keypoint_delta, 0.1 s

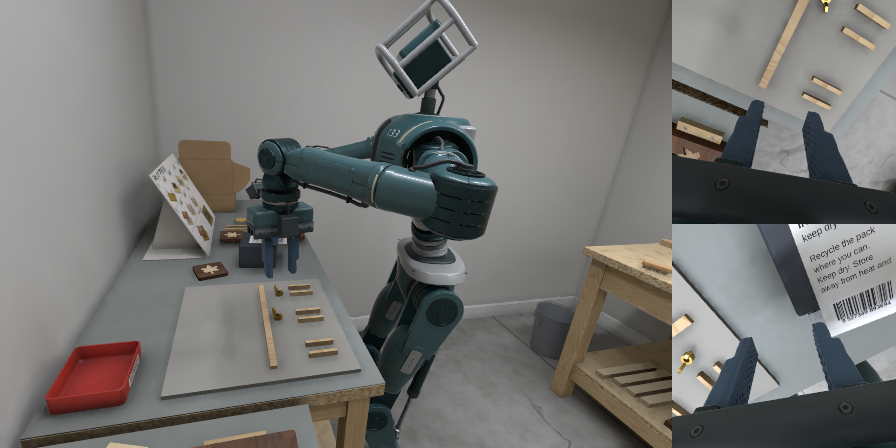R -145 388 989, 0 100 1, 8 -1 100, 50. L -82 302 614, 3 100 -1, 87 -2 50, 36. Base. Camera 498, 2 32 95, 100 -7 0

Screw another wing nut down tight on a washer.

R513505438519499499480501497 L500500500500500499500500499 B500500500
